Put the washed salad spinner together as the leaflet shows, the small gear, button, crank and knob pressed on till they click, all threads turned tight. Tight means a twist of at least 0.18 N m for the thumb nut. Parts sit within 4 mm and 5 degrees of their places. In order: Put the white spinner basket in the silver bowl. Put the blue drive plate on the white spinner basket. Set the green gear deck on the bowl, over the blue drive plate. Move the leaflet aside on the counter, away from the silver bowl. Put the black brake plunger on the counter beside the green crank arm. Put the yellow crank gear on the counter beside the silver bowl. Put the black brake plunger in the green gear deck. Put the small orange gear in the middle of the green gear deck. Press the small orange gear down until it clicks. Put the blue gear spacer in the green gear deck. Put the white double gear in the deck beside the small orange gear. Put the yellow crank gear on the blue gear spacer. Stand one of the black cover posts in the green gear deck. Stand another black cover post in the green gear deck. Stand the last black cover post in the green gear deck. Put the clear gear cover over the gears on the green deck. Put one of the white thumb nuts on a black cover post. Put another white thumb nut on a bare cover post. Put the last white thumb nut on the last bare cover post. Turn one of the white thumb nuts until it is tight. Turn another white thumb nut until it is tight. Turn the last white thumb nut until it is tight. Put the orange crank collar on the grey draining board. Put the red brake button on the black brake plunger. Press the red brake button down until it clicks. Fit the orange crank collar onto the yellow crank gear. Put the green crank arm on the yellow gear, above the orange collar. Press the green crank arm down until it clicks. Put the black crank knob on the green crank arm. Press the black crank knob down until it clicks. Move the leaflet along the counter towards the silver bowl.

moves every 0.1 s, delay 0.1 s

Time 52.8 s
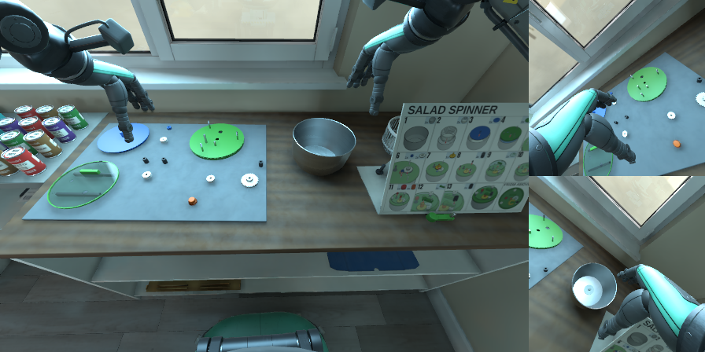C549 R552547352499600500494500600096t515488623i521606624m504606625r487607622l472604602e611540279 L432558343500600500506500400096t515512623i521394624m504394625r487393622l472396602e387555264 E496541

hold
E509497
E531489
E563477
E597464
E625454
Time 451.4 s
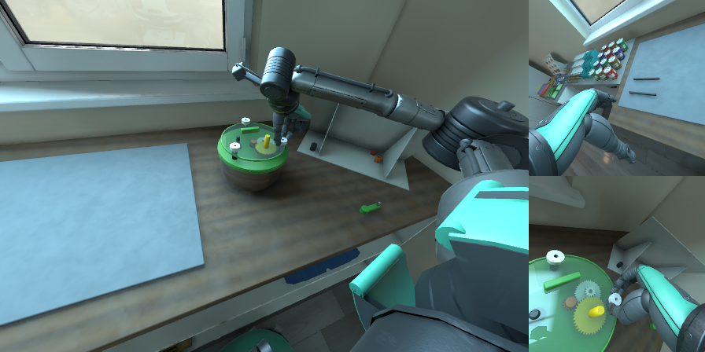C544 R519572366500600504563497578017t515530624i523560624m507563625r490541557l478541552e587531319 L368557233499600500590501457096t515512623i521394624m504394625r487393622l472396602e402572167 E465535

R500500500499518499500t500498500i500502500m500501500
Rt500498500i500502500m499502500
Rt501497500i500504500m500503500
R500500499500500500500t500496500i500506501m500505500r500500503l501499502
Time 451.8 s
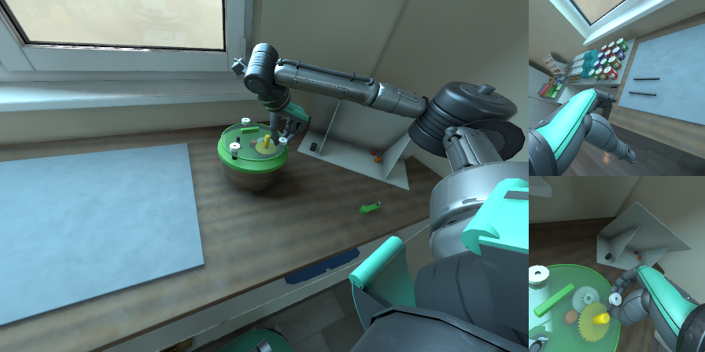C544 R519572366502600503578497562022t515527624i523562624m507566625r490540557l478540552e580527323 L368557233499600500590501457096t515512623i521394624m504394625r487393622l472396602e402572167 E465535

Rt500497500i500506501m500504500r500499504l501499505
Rm500502500r500500507
R500499500500496500500
R500498500500483500500i500501500r500500503l500500502
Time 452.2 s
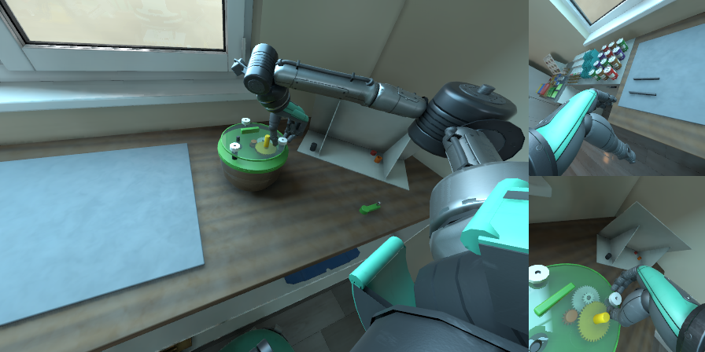C544 R519572366502600503578497563030t515524624i523569625m507570626r490539562l479539556e580527323 L368557233499600500590501457096t515512623i521394624m504394625r487393622l472396602e402572167 E465535

R501497500500468500500r500500502l500500502
R501498499500456500500r500500502
R500499498500449501500l500500502
R500500498499445501500r500501501
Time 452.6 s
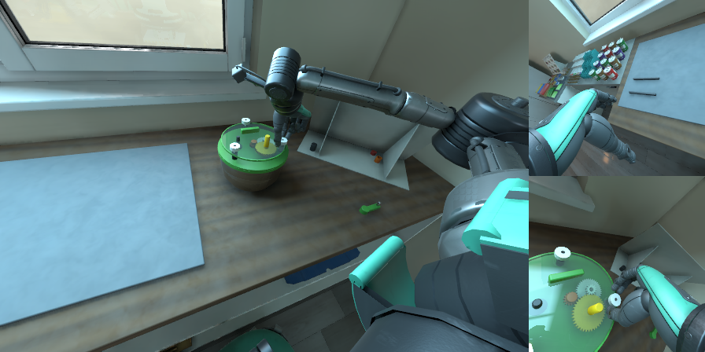C544 R519571366501600503540497592031t515524624i523569625m507570626r490539565l479539558e589529318 L368557233500600500590501457096t515512623i521394624m504394625r487393622l472396602e402572167 E465535

R500499499499444501500
R501499499500445501500
R501499499500445501500t500502500i500497500m500496500
R501500499500447501500t500508500i500496500m500494500
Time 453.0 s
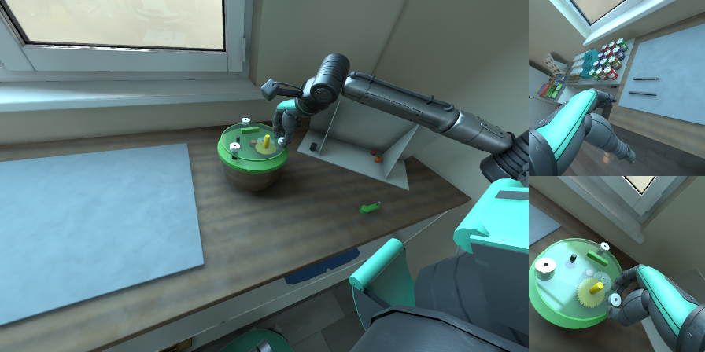C544 R519571366499600502463498593031t515524624i523569625m507570625r490540566l478539559e604531304 L368557233500600500590501457096t515512623i521394624m504394625r487393622l472396602e402572167 E465535

R501499500500449502500t500509500i500496500
R501499500500454502500t500504500i500496500m500494500
R501500501500460502500t500497500i500496500
R500501500500474502500i500496500m500499499
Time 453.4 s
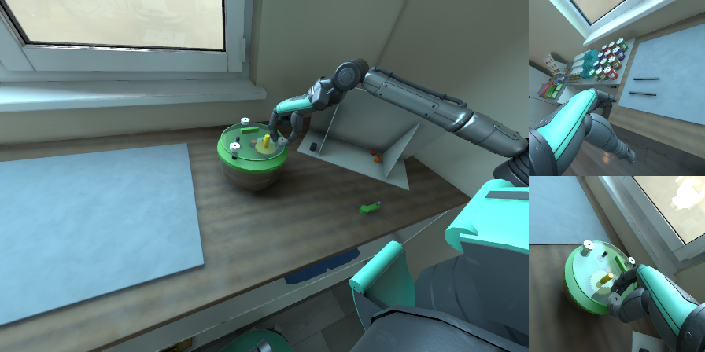C544 R520571365498600501412497548020t516529624i523564625m507564626r490540566l478539559e607532300 L368557233499600500590501457096t515512623i521394624m504394625r487393622l472396602e402572167 E465535

Rt499507498i500499499m499497498
Rt500517496i499496499m499495498r500500497l501501498
R500499500499500500500t501519495i499495498m499491497
Rt500511497i500497499m500493497r500500497l501501497
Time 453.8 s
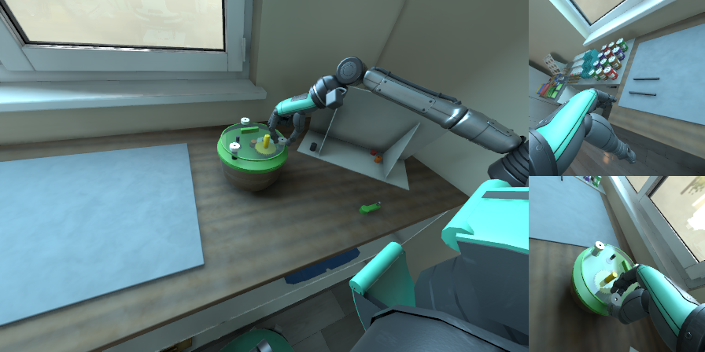C544 R520571365496600501406496533018t516530624i523562625m506564625r490540565l479539558e606532302 L368557233499600500590501457096t515512623i521394624m504394625r487393622l472396602e402572167 E465535

Rt500511497i500496499m500492497r500500497l501500498
Rt500512497m500492497r500500497l500500498
Ri499496499r500500497l500500498
Rr500500497l500500498
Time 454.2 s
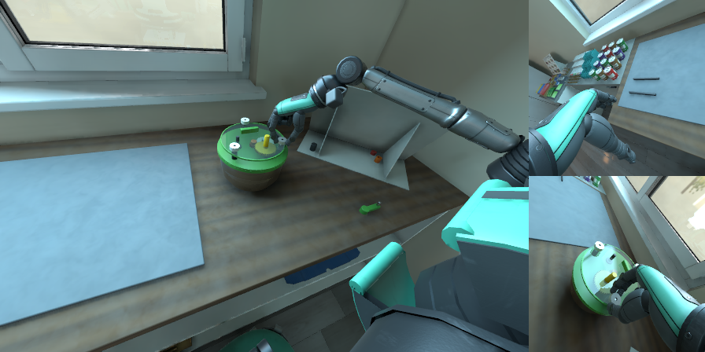C544 R520571365496600500406497533018t516530624i524561625m506563625r490540561l479540556e606532302 L368557233499600500590501457096t515512623i521394624m504394625r487393622l472396602e402572167 E465535

R500499499l500501498
Rr500501497l500501498
hold
Rl500501498
hold
R500499500500507500500r499501499
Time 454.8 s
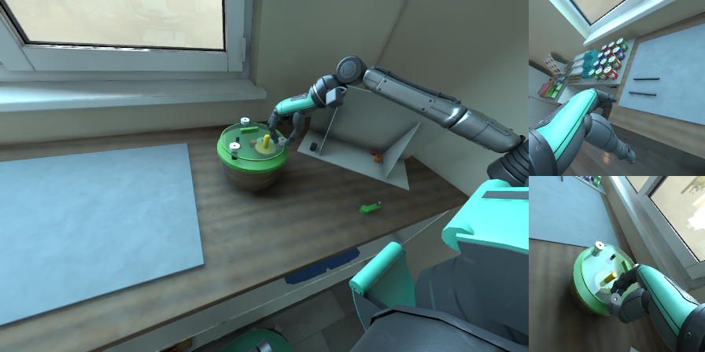C544 R520571365496600500406497533017t516530624i523561625m506563625r490541557l478541552e606532302 L368557233499600500590501457096t515512623i521394624m504394625r487393622l472396602e402572167 E465535

R500499500500521500500
R500500500500535499500
R500500500500545499500r500502499
R500500500501550500500t501515495i499495498m500490496
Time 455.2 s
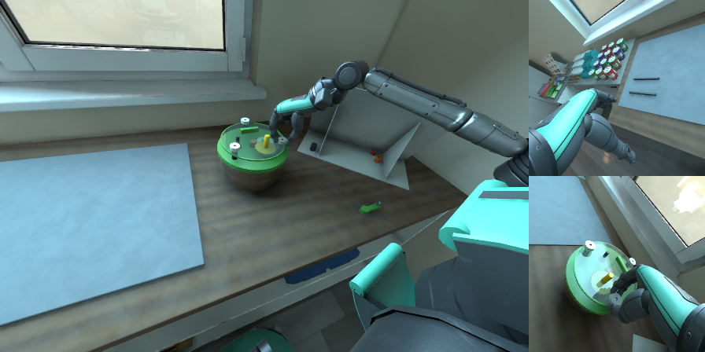C544 R519571365497600501418497557017t515530624i523561625m506564625r490542556l478542551e608532300 L368557233499600500590501457096t515512623i521394624m504394625r487393622l472396602e402572167 E465535

R500500501501553500500t502517495i499494498
R499500501501554500500t502518494m499489495
R499500502500555499500
R500500502500556499500e463498538
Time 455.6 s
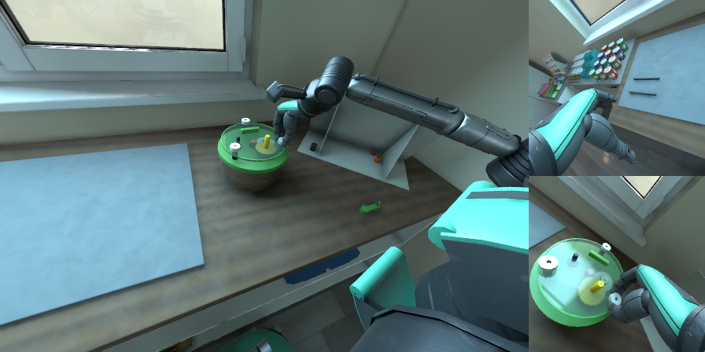C544 R519571366498600503477497597017t515531624i523561625m507564625r490543556l478542551e604531304 L368557233499600500590501457096t515512623i521394624m504394625r487393622l472396602e402572167 E465535

R501499502500556499500
R501499501500553498500t501512497i500496499m500493498
R501499501500544498500t500503500i500499500m500498500
R500500500500535499500t500499500i500501500m500501500e468488518
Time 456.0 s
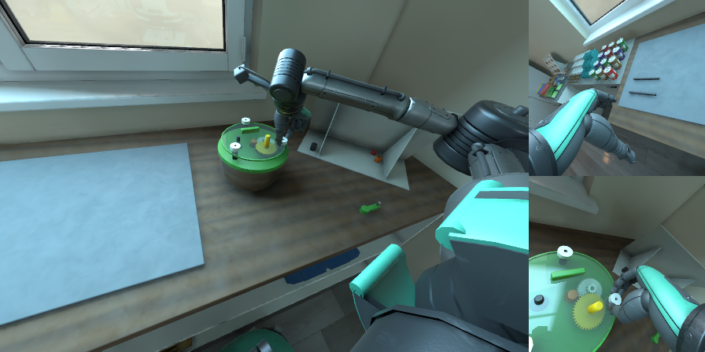C544 R519571366500600503552497586017t515530624i523561625m506563625r490543556l478542551e589531318 L368557233499600500590501457096t515512623i521394624m504394625r487393622l472396602e402572167 E465535

R501500500499523499500t500499500i500502500m500501500e480483510
R501499499499511499500t500498500i500503500m500502500
Rt500498500i500503500m500502500
Rt500496499i500505500m500504499r500499502l500499501
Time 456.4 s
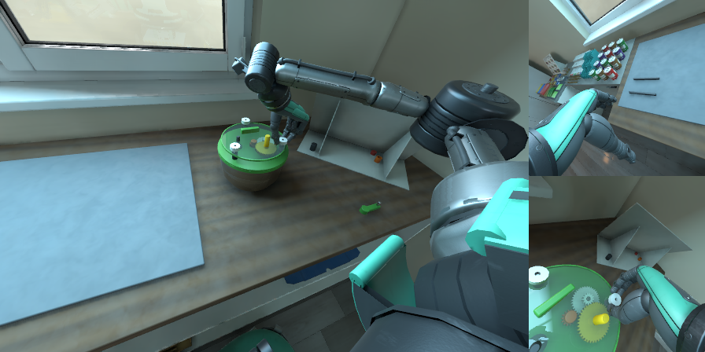C544 R520571366502600503578497562021t515528625i523563625m506565626r490543556l478542551e580527323 L368557233499600500590501457096t515512623i521394624m504394625r487393622l472396602e402572167 E465535

Rt500496500i500505501r500498505l500498504
R500500500m500503500r500499504l500499503
Ri500503500r500498506l501499505
Rr500499505l501499504
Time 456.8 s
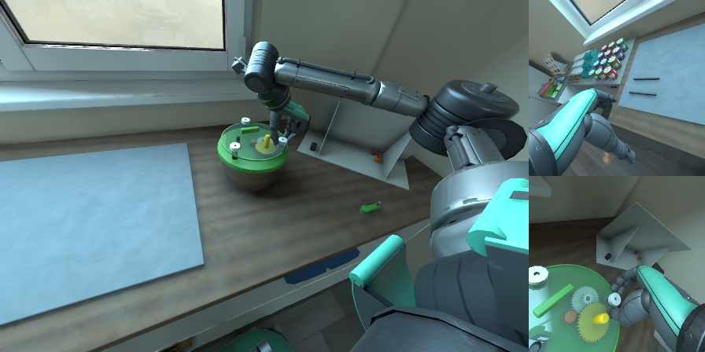C544 R520571366502600503578497562030t515524624i523568625m506569625r490542560l478540554e580527323 L368557233499600500590501457096t515512623i521394624m504394625r487393622l472396602e402572167 E465535

R500501500i500501500m501500500l501499504
Rr500500502
R500500500r500500502l500500502
Rl500500501
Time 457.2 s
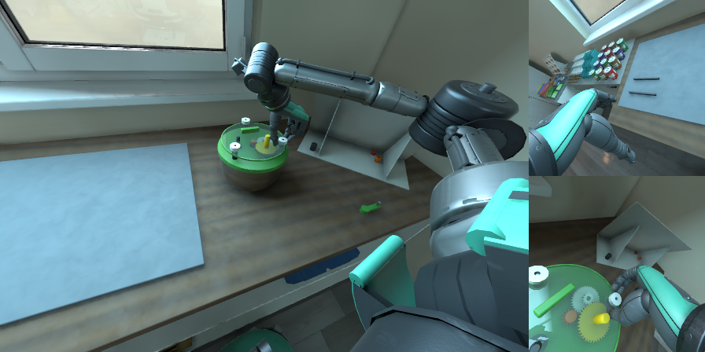C544 R520572366502600503578497562031t515524625i523570625m507570625r490541565l479539559e580527323 L368557233499600500590501457096t515512623i521394624m504394625r487393622l472396602e402572167 E465535

R500499500500495500500
R500498500500481500500
R500498499500467501500
R500498498500454501500
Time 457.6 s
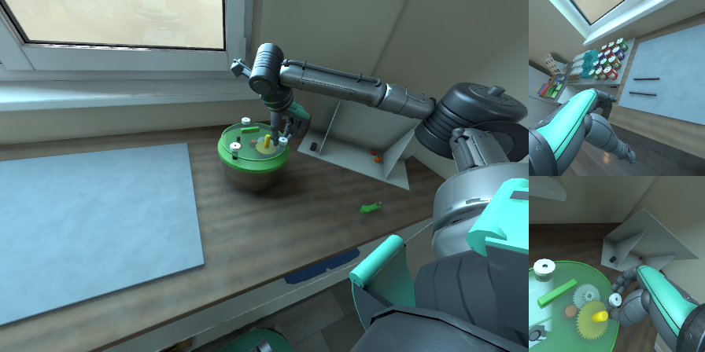C544 R519571366502600503566497575031t515524625i523570625m507570625r490541566l479539560e583527322 L368557233500600500590501457096t515512623i521394624m504394625r487393622l472396602e402572167 E465535

R500499498500447501500
R501500499500444500500
R501500499500444501500
R501499499500444501500
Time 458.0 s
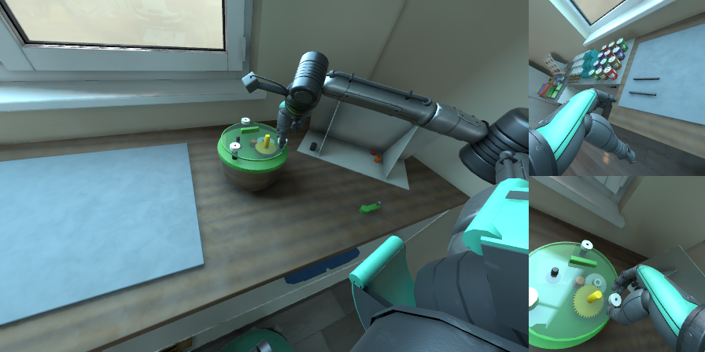C544 R519571366500600502498498600031t515524625i523570625m507570625r490541566l479539560e598530310 L368557233499600500590501457096t515512623i521394624m504394625r487393622l472396602e402572167 E465535

R501499498500444502500t500505500i500496500m500496500
R501499499500446502500t500506500i500495500m500495500
R501499500500449502500i500495500m500495500
R501500501500453502500t500505500i500495500m500495500
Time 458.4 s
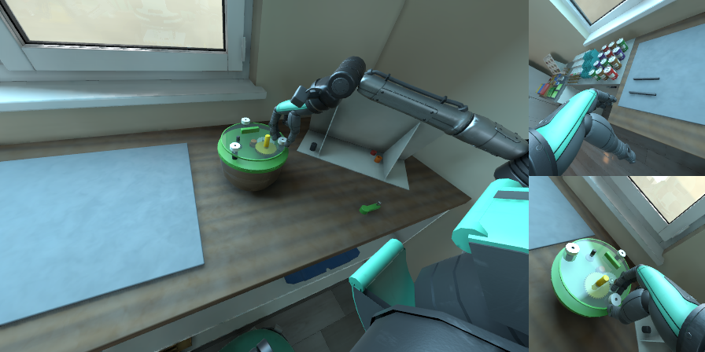C544 R519571365498600501428498570023t515528625i523566626m507566625r490541566l479539560e608532300 L368557233499600500590501457096t515512623i521394624m504394625r487393622l472396602e402572167 E465535

R500500501500460502500t500503499i500499499m500499499
R500500501500476501500t500510497i500496499m499496498r500500498l500500498
Rt500518494i499494497m499492496r500500497l501500497
R500500500499498501500t500519494i499492498m499491497
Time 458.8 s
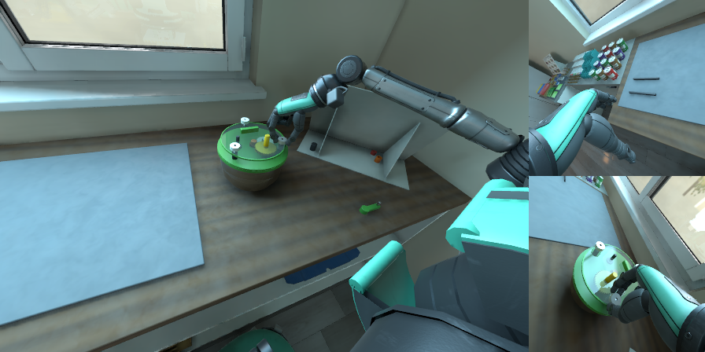C544 R520571365497600501405497531019t516530624i523562625m506565625r490541565l478539559e606532302 L368557233499600500590501457096t515512623i521394624m504394625r487393622l472396602e402572167 E465535

Rm500489496r500500497l501501497
R499499500500500500500r500500497
Rt499517494l500500498
Rr500500497l500500498
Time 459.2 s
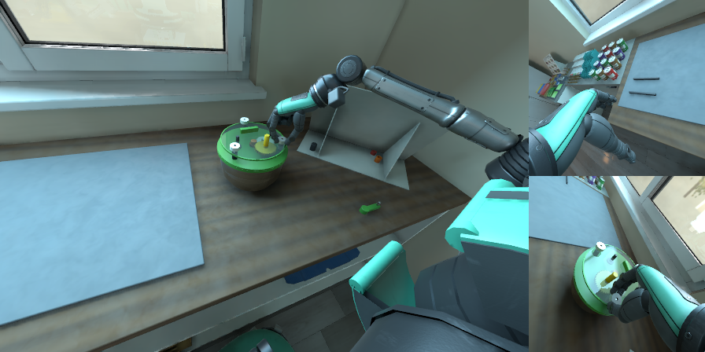C544 R520571366496600500405496530016t516531624i523560624m506564625r490541561l479540555e606532303 L368557233499600500590501457096t515512623i521394624m504394625r487393622l472396602e402572167 E465535

R500500499500502500500
R500500500500515500500r500501497l500501498
R499500500500531500500
R499500500500542500500
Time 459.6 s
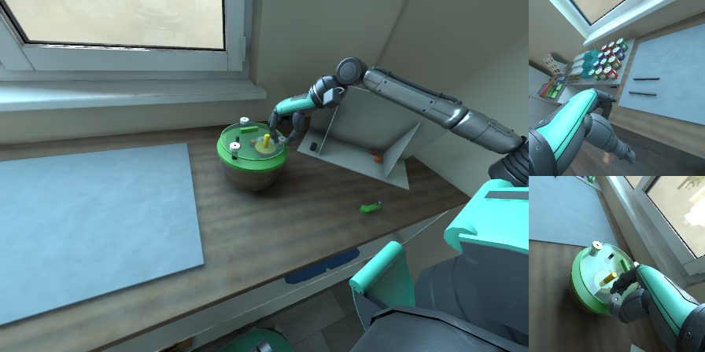C544 R519571365496600500410497543016t515532624i523560624m506565625r490541558l479540553e606532302 L368557233499600500590501457096t515512623i521394624m504394625r487393622l472396602e402572167 E465535

R500500500500546500500r500501498l500501498
R500500500500550500500
R500500501500552499500
R500500501500554499500m499487495r499501499
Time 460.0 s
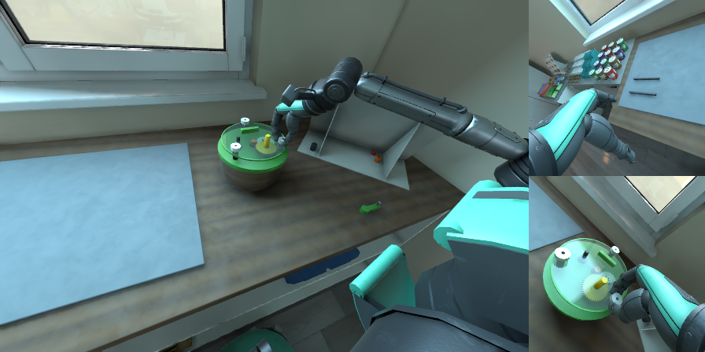C544 R519571365497600502456497590015t514532624i523560624m506565625r490542556l478541551e607532300 L368557233499600500590501457096t515512623i521394624m504394625r487393622l472396602e402572167 E465535

R500500502500556499500
R500500502501557500500e461495538
R501500501501557499500t501516495m500488495 Le500498497
R501500500500550499500t501508498i500498499m500494498
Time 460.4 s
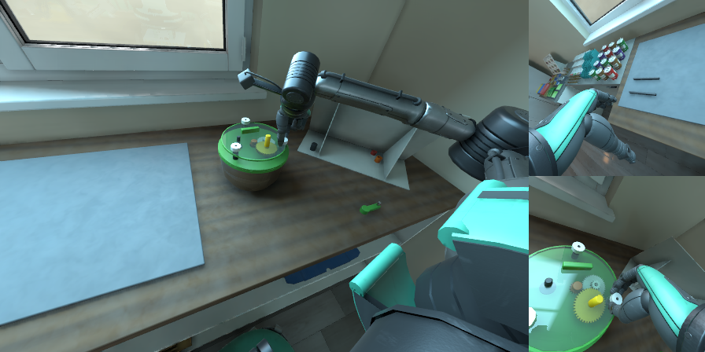C544 R519571366499600504533497594015t515532624i523560624m506565625r490543556l478541551e596531313 L368557233499600500590501457096t515512623i521394624m504394625r487393622l472396602e402572167 E465535

R501500500500541499500t499500500i500501500m500501500
R501500499500531499500t500499500e475491514
R501500499499518499500t500499500i500502500m500502500
Rt500498500i500502500m500502500
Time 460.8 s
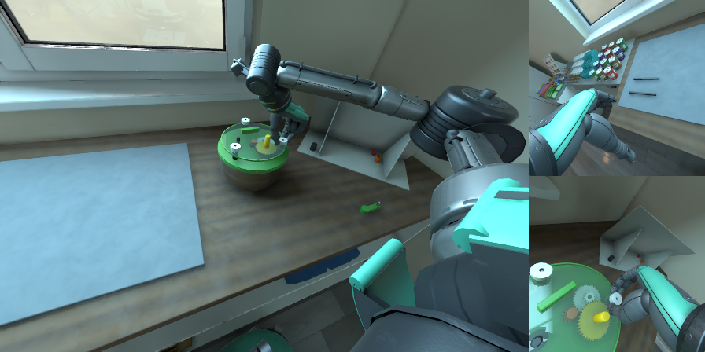C544 R519572366502600504577496564019t515530624i524561625m506567626r490543556l478541551e582528322 L368557233499600500590501457096t515512623i521394624m504394625r487393622l472396602e402571166 E465535

Rt500497500i500503500m500503500
Rt500495500i500506500m500503500r500499502l501498502
Rt500495500i500506501r500498506l501498505
Rr500499505l500499504
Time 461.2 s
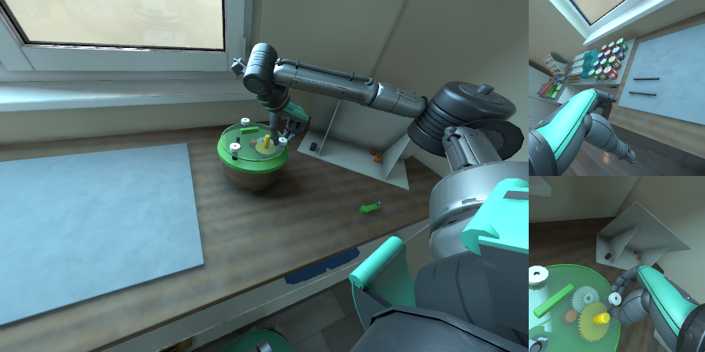C544 R519572366502600503578497562027t515526624i524566625m506570626r490542557l479540552e580527323 L368557233499600500590501457096t515512623i521394624m504394625r487393622l472396602e402571166 E465535

R500499500500491500500r500499503l500499503
R500499500500477501500r500500502l500501503
R501498499500463501500r500500502
R501498499500453501500r500500502l500501503
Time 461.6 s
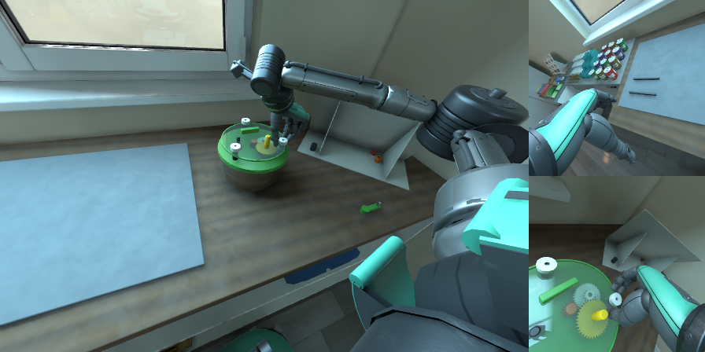C544 R519572366501600503563497577031t515524624i524569626m506570626r490541562l478540556e584528321 L368557233500600500590501457096t515512623i521394624m504394625r487393622l472396602e402571166 E465535

R501499498500448500500r500500502
R500500498500447500500r500500502
R500500498500447501500r500500502l501499501
R500499499500447502500i500499500m500499500r500499502
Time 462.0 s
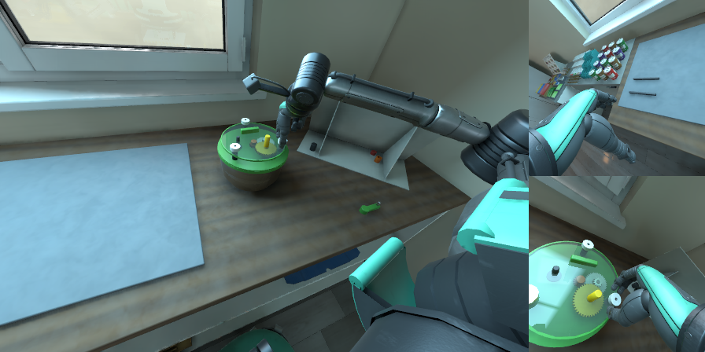C544 R519571366500600503496497600031t515524624i524569626m506570626r490541564l478540559e599530310 L368557233500600500590501457096t515512623i521394624m504394625r487393622l472396602e402571166 E465535

R501499499500448502500t500505501i500494500m500495500
R501499500500449501500t500509501r500500501
R501499500500452502500t500504500i500494500m500494500
R501500501500457502500t500506500i500495500m500494500
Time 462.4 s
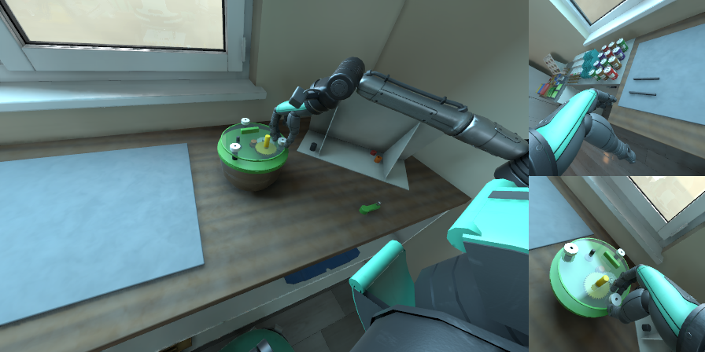C544 R519571365498600501430498571022t515528625i524564626m506566626r490540566l479539559e607532300 L368557233499600500590501457096t515512623i521394624m504394625r487393622l472396602e402571166 E465535

R501501501500469502500t500505498i499498499m500498499
R500500500500484501500t500514496i499496498m500495497r500500498l500500498
Rt500521493i499493497m500493496r500500497
R499500500t500521493m500490496l501500497
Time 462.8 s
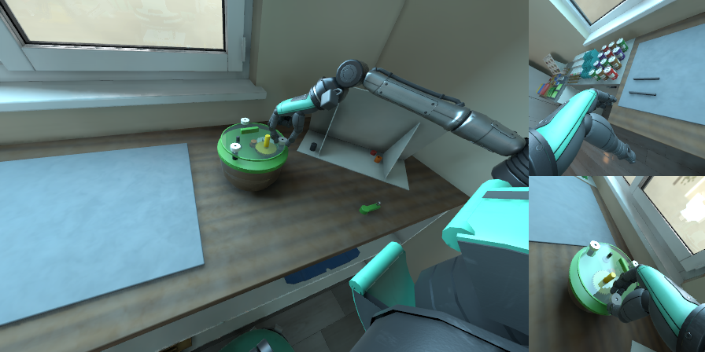C544 R520571365496600501409496542017t516531624i523561625m506565625r490540565l479539559e607532301 L368557233499600500590501457096t515512623i521394624m504394625r487393622l472396602e402571166 E465535

Rt500519494i499493498r500500497
Rm500489496r500500497l501501497
R500500500500502500500
R500500500500514500500t499518494r500500497l500500498
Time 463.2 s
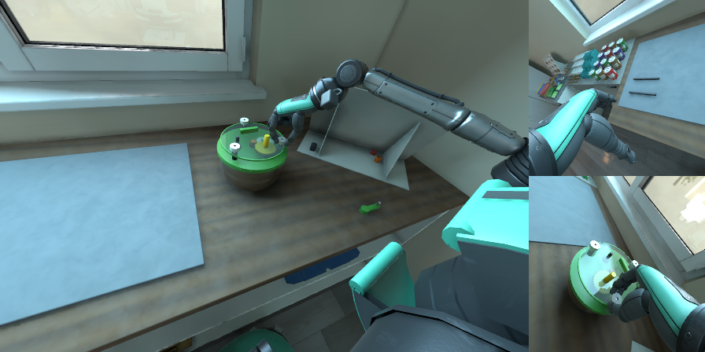C544 R520571365496600501409496542015t516532624i524559624m506565625r490540561l479540555e607532301 L368557233499600500590501457096t515512623i521394624m504394625r487393622l472396602e402571166 E465535

R500500500500528500500l500500498
R499500500500539500500t500513496i499498499m499491497r500501497l500500498
R500501501500546500500t502515495i499497499m499490496l500501498
R500501501500551500500t503517494i499496498m499488495r500501498l500501498
